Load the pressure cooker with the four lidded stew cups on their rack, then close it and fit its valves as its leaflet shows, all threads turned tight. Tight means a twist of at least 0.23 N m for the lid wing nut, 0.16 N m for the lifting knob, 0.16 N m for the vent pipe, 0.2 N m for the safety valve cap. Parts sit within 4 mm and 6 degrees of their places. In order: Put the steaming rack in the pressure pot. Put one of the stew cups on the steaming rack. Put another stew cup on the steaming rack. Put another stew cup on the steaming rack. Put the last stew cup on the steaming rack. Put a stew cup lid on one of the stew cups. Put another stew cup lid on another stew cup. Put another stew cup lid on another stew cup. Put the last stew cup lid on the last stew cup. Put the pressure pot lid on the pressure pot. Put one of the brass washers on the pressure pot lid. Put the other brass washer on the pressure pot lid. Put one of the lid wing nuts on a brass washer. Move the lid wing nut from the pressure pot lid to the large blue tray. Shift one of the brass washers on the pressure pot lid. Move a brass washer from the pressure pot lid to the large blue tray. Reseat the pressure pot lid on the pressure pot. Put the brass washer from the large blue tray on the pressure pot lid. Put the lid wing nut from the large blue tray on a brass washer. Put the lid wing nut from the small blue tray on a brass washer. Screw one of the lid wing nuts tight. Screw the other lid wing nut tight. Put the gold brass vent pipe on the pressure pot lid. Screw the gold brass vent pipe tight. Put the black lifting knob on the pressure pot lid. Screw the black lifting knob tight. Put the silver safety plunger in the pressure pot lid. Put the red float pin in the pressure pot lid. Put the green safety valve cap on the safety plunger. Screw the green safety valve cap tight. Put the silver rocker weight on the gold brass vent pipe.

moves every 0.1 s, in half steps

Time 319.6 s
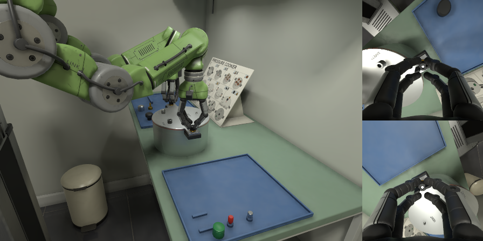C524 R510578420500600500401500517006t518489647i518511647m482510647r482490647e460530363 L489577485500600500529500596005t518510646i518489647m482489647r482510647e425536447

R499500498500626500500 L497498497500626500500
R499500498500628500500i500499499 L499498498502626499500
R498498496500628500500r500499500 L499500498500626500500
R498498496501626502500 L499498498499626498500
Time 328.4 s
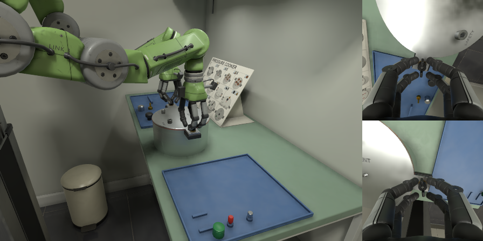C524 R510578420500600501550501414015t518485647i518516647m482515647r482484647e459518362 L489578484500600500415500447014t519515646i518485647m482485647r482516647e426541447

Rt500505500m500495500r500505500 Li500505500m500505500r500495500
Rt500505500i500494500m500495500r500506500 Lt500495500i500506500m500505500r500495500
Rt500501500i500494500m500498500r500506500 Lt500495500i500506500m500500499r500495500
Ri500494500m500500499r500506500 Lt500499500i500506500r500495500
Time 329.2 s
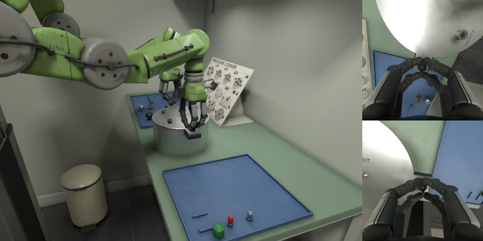C524 R510578420500600501550501414000t518491646i518507646m482509646r482493646e459518362 L489578484500600500415500447000t519508646i518493646m482490646r482506646e426541447

Rt500530480m500459470r500540469 Li500542467r500461469
Ri500459468m500460471 Li500541468m500541471
Rt500529481
hold
R499496498500508500500 L497496499500508500500
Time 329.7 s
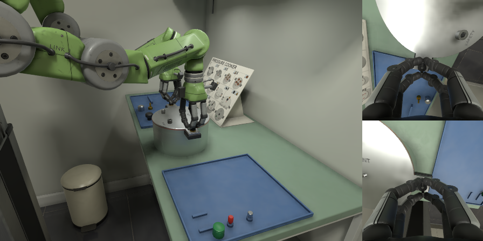C524 R510579420500600500550501413000t518492646i518507646m482508646r482493646e459518362 L489578484500600500415500448000t519508646i518493646m482490645r482506646e426541447

R499496498500542500500 L497496499500544500500
R499496498500582500500 L497496499500584500500
R499496498500604500500 L499496498500608500500
R499496498500608500500 L499496498499612498500
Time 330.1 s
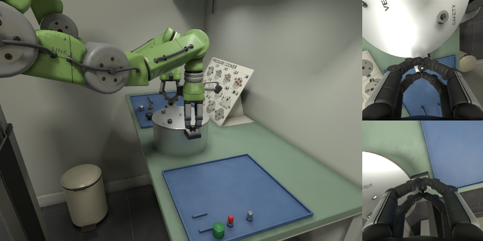C524 R510579420500600500496500400000t518492646i518507646m482508646r482493646e459520362 L489578485500600500400500504000t519508646i518493646m482491645r482506646e426540447

R499496498500608500500 L499496498499614498500
R499496498500608500500 L499496498500614500500
R498496496500608500500 L499496498500612500500
R498496496500608500500 L501496497500612500500
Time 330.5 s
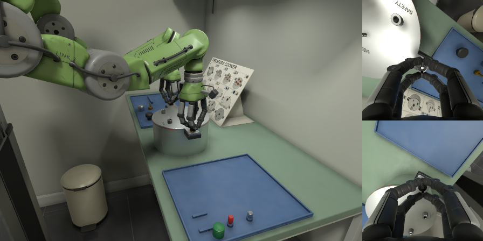C524 R510579420500600501428500431000t518492646i518507646m482508646r482493646e459523363 L489578485500600500433500574000t519508646i518493646m482491645r482506646e425539447

R498496496500610500500 L500496496500614500500
R498496496500606500500 L500496496500614500500
R498496496500586500500 L500496496500612500500
R498496496501564502500 L499496494499614498500
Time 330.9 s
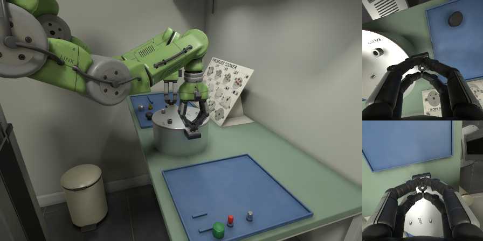C524 R510579421500600500400500490000t518492646i518507646m482508646r482493646e459526363 L489578485500600500506500600000t519508646i518493646m482491645r482506646e425538447

R498496496501552502500 L499496494499614498500
R498496496500550500500 L499496494500614500500
R498496496500548500500 L499496494500612500500
R498496496500548500500 L499496492500614500500
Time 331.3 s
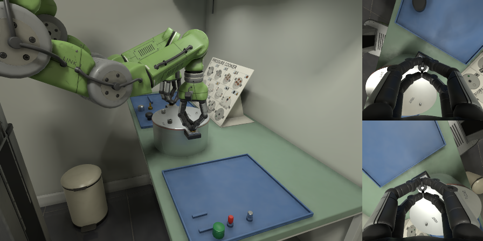C524 R510579421500600500403500525000t518491646i518506646m482509646r482494646e459528363 L489578485500600500576500565000t519508646i518493646m482491645r482506646e424536447

R498496496500550500500 L497496493500614500500i500541469r500461470
R498496496500548500500 L497496493500606500500
R498496496500532500500 L499496492500574500500
L499496492500542500500t497475483m500539472r500460469
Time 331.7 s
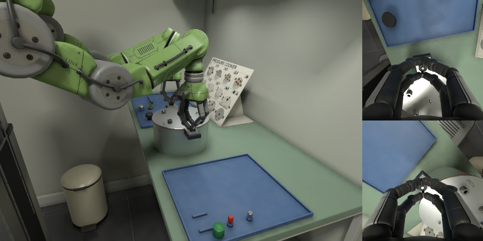C524 R510579420500600500413500549000t518491646i518506646m482509646r482494646e459529363 L489579485500600500600500508000t521504644i518494646m482492645r482507646e424534447

L499496492500522500500
L498496490500518500500
L498496490500516500500
L498496490500516500500
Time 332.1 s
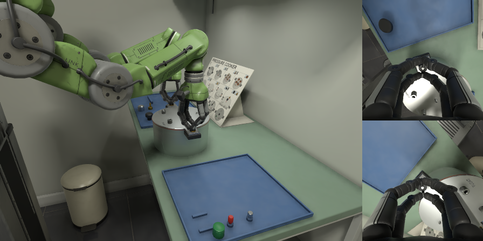C524 R510579420500600500413500549000t518491646i518506646m482509646r482494646e459529363 L489579485500600500600500497000t521504644i518494646m482492645r482507646e424533447

L498496490500516500500
L498496490500518500500
L496496491500518500500
L496496491500518500500
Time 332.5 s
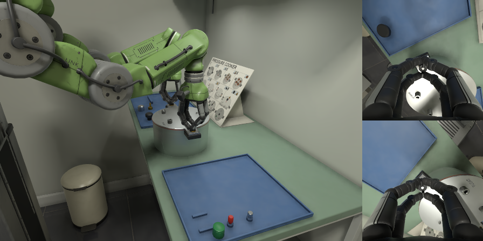C524 R510579420500600500413500549000t518491646i518506646m482509646r482494646e459529363 L489579486500600500599500484000t522504644i518494646m482492645r482507646e424533447

L498496490500518500500
Ri500461469r500538471 L498496490500518500500
L496496491500518500500
L496496491500518500500
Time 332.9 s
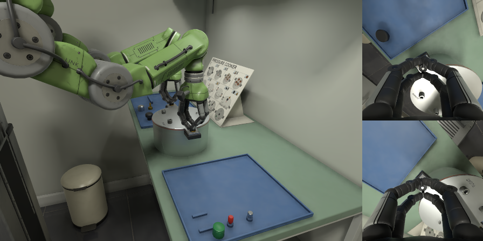C524 R510579420500600500413500549000t518491646i518506646m482509646r482494646e459529363 L489578486500600500597500474000t522503644i518494646m482492645r482508646e424532447

L496496491500518500500
L496496491500518500500
L496496491500516500500
L496496491500518500500
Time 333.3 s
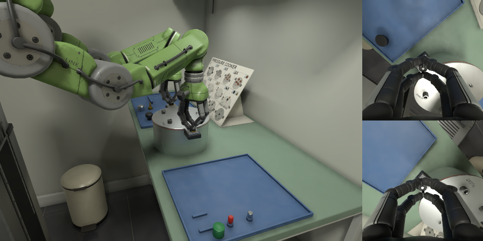C524 R510579420500600500413500549000t518491646i518506646m482509646r482494646e459529363 L489579486500600500593500464000t522503644i518494646m482493645r482508646e424532447

L498496490500518500500
L496496491502518499500
L496496491502518499500
L496496491500518500500
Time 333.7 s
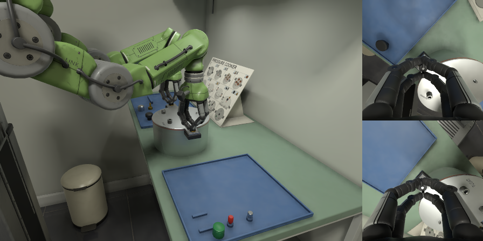C524 R510579420500600500413500548000t518491646i518506646m482509646r482494646e459529363 L489578486500600500588500452000t522502643i518493646m482494645r482509646e424532446

L498496490500518500500
L496496491500518500500
hold
hold
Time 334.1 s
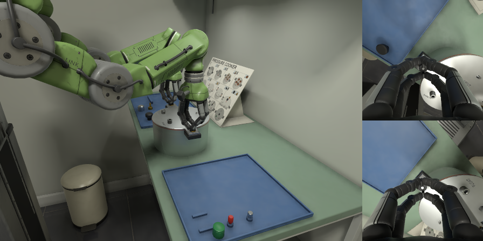C524 R510579420500600500413500548000t518491646i518506646m482509646r482494646e459529363 L489578486499600500584500445000t522502643i518493646m482494645r482509646e424531446

L496496491500504500500
hold
hold
L498496496500500500500
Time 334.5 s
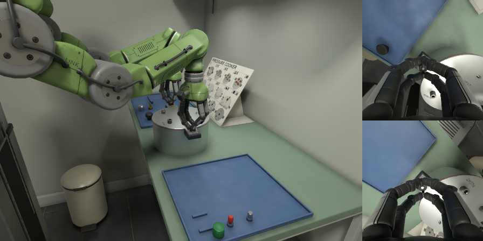C524 R510579420500600500413500548000t518491646i518506646m482509646r482494646e459529363 L489578486499600500583500445000t522502643i518493646m482495645r482510647e424531447

hold
hold
hold
L498498496500500500500
hold
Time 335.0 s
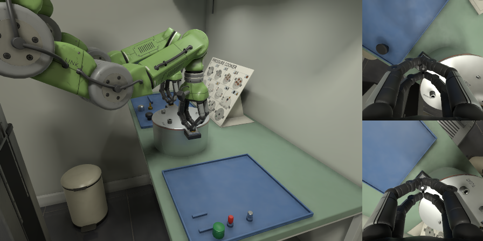C524 R510579420500600500413500548000t518491646i518506646m482509646r482494646e459529363 L489579486499600499584500445000t522502643i518493646m482494645r482509647e424531447

Lt496478484
Lt496479484i500539470
L498498496500500500500t497479484i500539469
Lt497480484
Li500538469
Lt497481484i500537470
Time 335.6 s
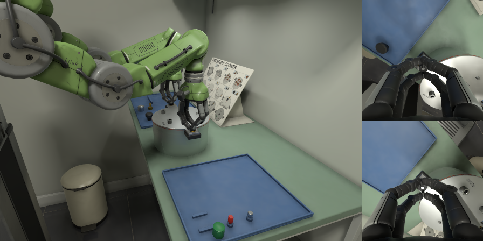C524 R510579420500600500413500548000t518491646i518506646m482509646r482494646e460529363 L489579486499600498585500447000t521502642i518493645m482494645r482509646e425531447

Li500536470
Rt500518491i500476486m500475487r500523487 Lt498484486i500533474m500534475r500460471
Rt500502499i500497499m500497499r500503499 L498496496t498496494i500517488m500520488r500475485
Rt500499500i500501500m500501500r500499500 Lt498513502i500494500m500499499r500497497
Rt500499500i500501500m500501500r500499500 Lt498520504i500484504m500489502r500507500
Rt500499499i500501499m500501499r500499499 Lt498521506i500484505m500487503r500507501
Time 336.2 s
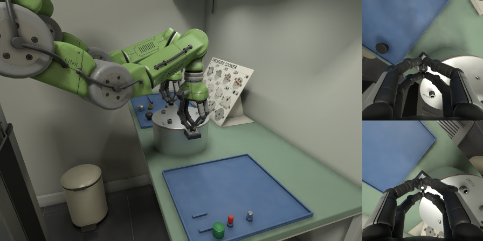C524 R510578420500600500413500549004t518488647i518508647m482512647r482492646e460529363 L489579486499600498584500446008t520513643i518489645m482491645r482512646e425531447

Rt500498499i500502499m500501499r500498499 Lt498511504m500488502r500507501
Rt500494500i500509500m500505500r500492500 Lt499501502i500497501m500496501r500503501
Rm500505500 Lt500496500i500501499
Rt500498501 Li500503499
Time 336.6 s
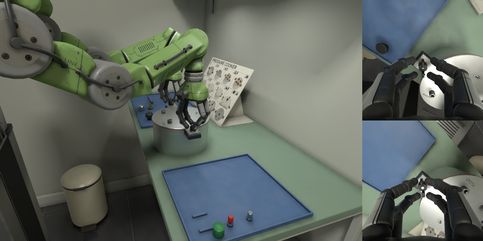C524 R510578420500600500413500550013t518484646i518512646m482515646r482488646e460529363 L489578485499600499584500446029t519523647i518478648m482481647r482518647e425531447

Rm500501500 Lt500497500m500501500
hold
Rr500499500 Lt500498500i500502500
hold
Lt500499500
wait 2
Lt500499501i500501500
hold
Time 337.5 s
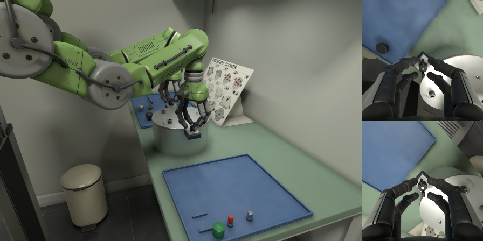C524 R510578420500600500413500550018t518483647i518517647m482517646r482483646e460529363 L489578486499600499584500446020t519518647i518482647m482483647r482517647e425531447

Lt500499500i500501499
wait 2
R498484496t500495500i500505500m500505500r500495500 L496482500501504497500t500504500i500496500m500496500r500504500
R502468490t500490500i500510500m500510500r500490500 L489466505503498497500t500510500i500490500m500490500r500509500
R516458465t500490500m500510500r500490500 L478456529502470499500t500515500i500485500m500485500r500514500
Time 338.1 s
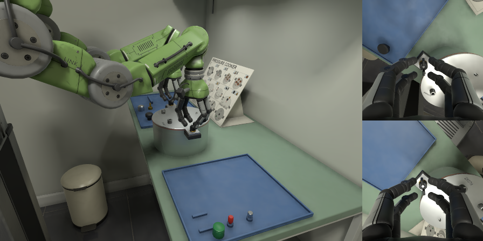C524 R510576420500600500413500550023t518481647i518519647m482519646r482481646e460528363 L489576486500600499583499445022t519519647i518481646m482481647r482519647e424530447

R530462437 L463462557500438500500
R542476410i500503500 L457482582500416500500
R553492395 L449508594500406500500
R557506389 L447530601500402500500
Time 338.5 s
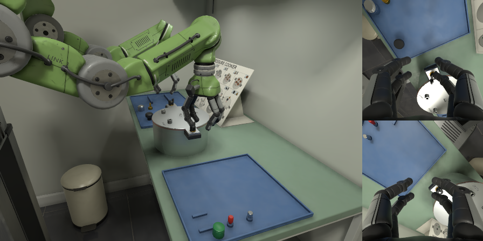C524 R518570403500600501413499550039t518472647i518527647m482528646r482473646e459526357 L480572501501600499600499496048t519533647i518468646m482467647r482532647e423529453

R559514388500502500500 L446544603502400499500
R558520386 L448552603502402499500
R554524388 L447554601502402499500
R548524399 L447556599502404499500
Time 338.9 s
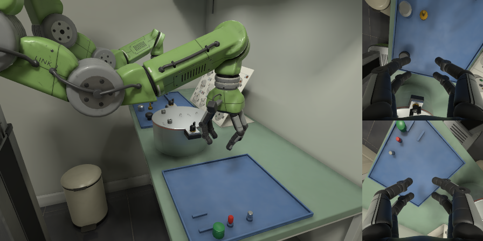C524 R530574381499600502414499550039t518472647i518527647m482528646r482472646e460527350 L471582523501600500579499561049t519533647i518468646m482467647r482532647e422532463

R540524415 L448560596503406501500
R531518439 L456558584503414501500
R519512459 L464552568502428499500
R508504479 L477540543504456498500
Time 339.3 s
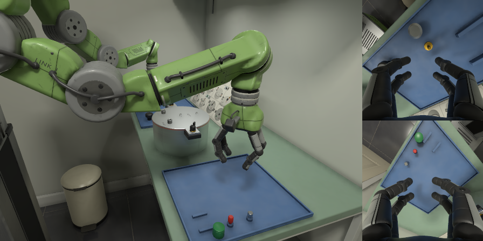C524 R536578367499600501414499550039t518472647i518527647m482528646r482472646e463528347 L462594541501600500530500595049t519533647i518467646m482467647r482532647e422530474

L488528523504480498500
L496516506
L498506501502498499500
hold
